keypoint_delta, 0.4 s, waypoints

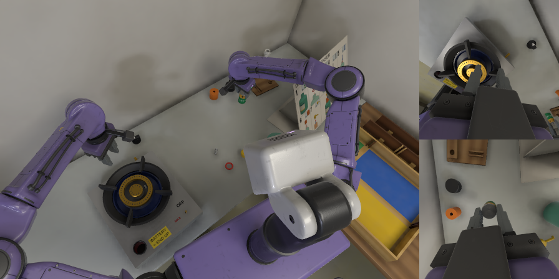R 180 803 716, 23 94 26, 75 0 -66, 32. L -275 717 362, 0 100 0, 26 0 97, 35. Base. Camera 950, 4 86 51, 100 -5 0

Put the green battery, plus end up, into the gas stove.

R458462396485501489446501548 L500500500500500500500500500 B500500500
